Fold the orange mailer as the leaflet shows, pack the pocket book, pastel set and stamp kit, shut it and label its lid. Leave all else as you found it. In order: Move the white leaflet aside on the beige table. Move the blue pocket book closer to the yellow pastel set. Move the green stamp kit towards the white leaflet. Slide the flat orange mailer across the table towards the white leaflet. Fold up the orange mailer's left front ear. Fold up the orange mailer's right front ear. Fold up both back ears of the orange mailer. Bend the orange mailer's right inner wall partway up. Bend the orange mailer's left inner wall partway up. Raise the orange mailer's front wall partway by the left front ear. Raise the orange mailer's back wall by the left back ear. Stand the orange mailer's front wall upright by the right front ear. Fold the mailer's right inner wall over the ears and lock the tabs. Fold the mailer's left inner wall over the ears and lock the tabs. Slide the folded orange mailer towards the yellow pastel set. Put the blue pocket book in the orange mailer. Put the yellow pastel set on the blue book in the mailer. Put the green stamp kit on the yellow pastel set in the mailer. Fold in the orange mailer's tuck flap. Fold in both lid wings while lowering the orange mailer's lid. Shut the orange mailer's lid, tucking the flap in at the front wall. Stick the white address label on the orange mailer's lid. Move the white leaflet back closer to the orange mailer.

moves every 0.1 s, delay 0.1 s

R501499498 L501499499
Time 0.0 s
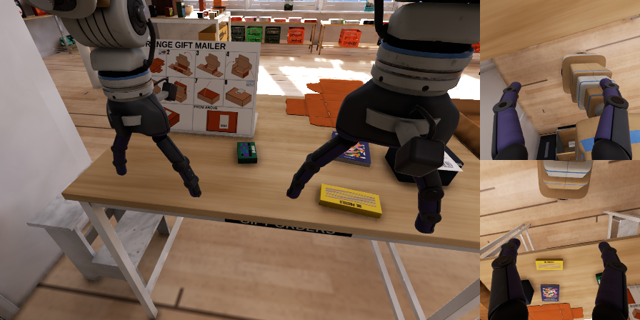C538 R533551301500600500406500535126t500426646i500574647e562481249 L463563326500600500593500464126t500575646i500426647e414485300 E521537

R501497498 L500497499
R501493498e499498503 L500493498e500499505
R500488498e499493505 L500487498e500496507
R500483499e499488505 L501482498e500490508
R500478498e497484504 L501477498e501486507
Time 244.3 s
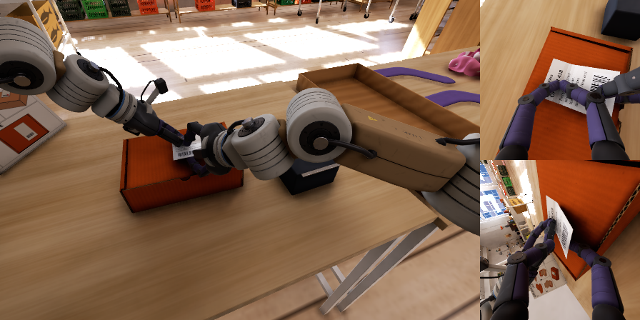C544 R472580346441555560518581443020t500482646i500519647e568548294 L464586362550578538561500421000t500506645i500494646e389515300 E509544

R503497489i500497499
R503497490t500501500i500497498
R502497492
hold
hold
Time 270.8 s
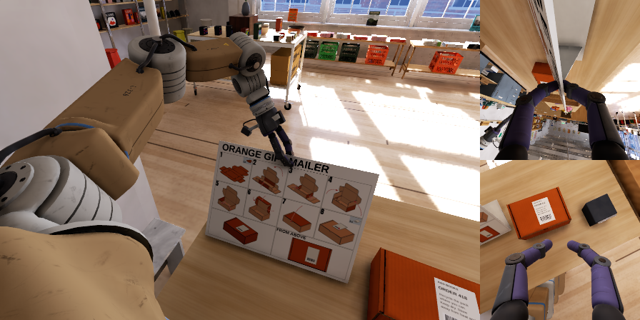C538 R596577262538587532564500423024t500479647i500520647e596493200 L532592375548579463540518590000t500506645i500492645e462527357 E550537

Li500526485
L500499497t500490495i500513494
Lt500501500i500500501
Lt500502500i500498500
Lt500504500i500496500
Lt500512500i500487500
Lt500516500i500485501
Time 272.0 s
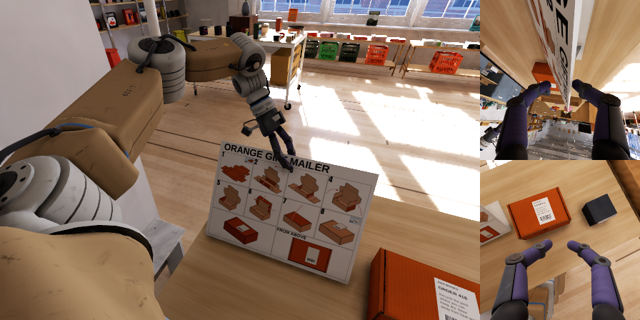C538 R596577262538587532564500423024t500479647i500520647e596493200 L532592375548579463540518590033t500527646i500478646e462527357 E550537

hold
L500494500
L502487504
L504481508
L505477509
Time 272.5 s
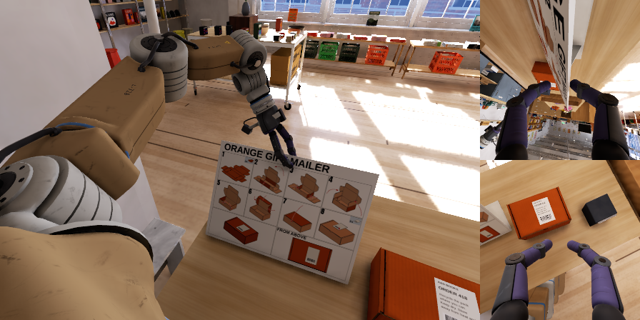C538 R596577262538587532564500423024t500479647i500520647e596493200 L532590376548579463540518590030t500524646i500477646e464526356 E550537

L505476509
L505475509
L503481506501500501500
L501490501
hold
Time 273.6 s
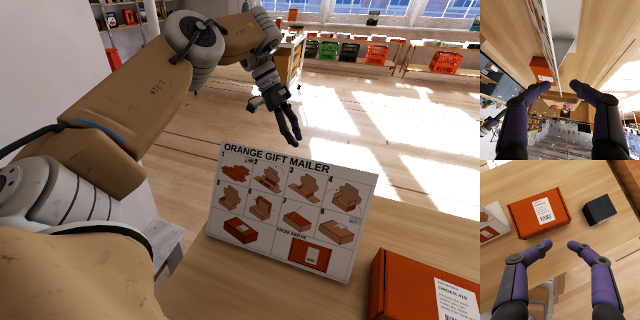C538 R596577262538587532564500423024t500479647i500520647e596493200 L535579382547580463540518590030t500524646i500477646e478519351 E550537

L499499496
hold
hold
Rt500494500i500506500 L494493482t500508500i500491500e478494505
Rt500482500i500518500 L487487466499500500500t500520500i500480500e450491509
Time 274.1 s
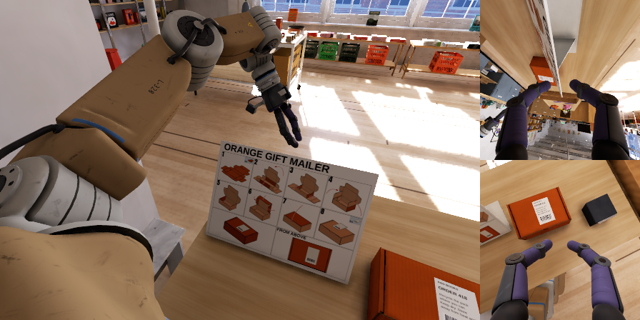C538 R596577262538587532564500423024t500479647i500520647e596493200 L535579381547580463540518590030t500524646i500477646e477519352 E550537

Rt500478500i500523500 L480486454e431498510
Rt500483499 L477492448500500500500t500512500
L478496446i500494500
L479498446500501500500
L480498446
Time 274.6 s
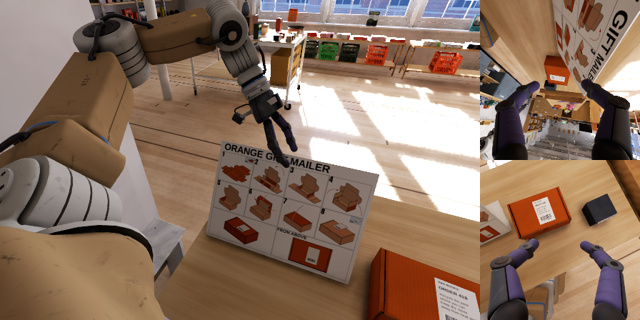C538 R596577262538587532564500423069t500457646i500542647e597493200 L525575358548580464540517590069t500543646i500458646e446521355 E550537

L481498449
L487499466
L494499485499500500500
hold
hold
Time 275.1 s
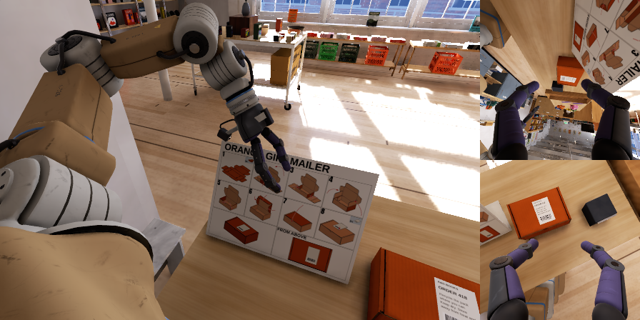C538 R596577263538587532564500423070t500456646i500543647e597494200 L519575342548580464540517590069t500543646i500457646e433526354 E550537

hold
hold
R500499497 L499498498
R501499497
R501499498 L500498499
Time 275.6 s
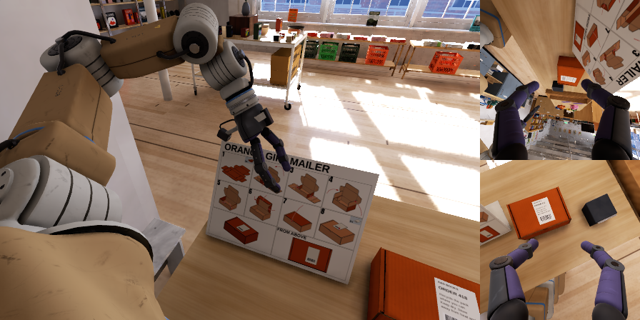C538 R596577262538587532564500423070t500456646i500543647e597494200 L519575342548580463540517590069t500543646i500457646e432526353 E550537

hold
hold
hold
hold
hold
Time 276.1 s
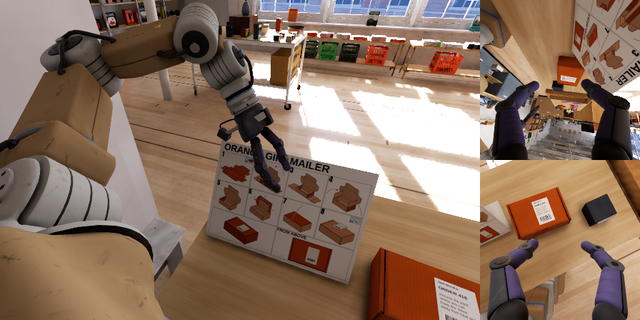C538 R596577262538587532564500423070t500456646i500543647e597494200 L519575342548580463540517590069t500543646i500457646e433526353 E550537

hold
hold
hold
hold
hold
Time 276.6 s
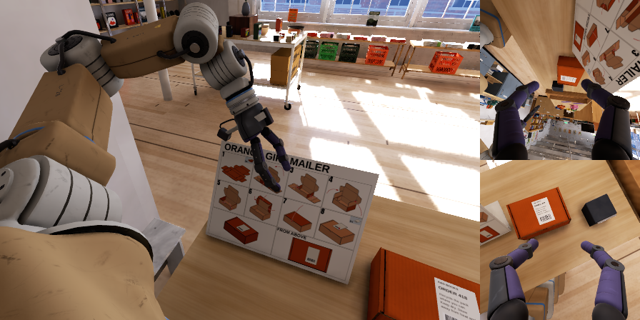C538 R596577262538587532564500423070t500456646i500543647e597494200 L519575342548580463540517590069t500543646i500457646e433526353 E550537

done
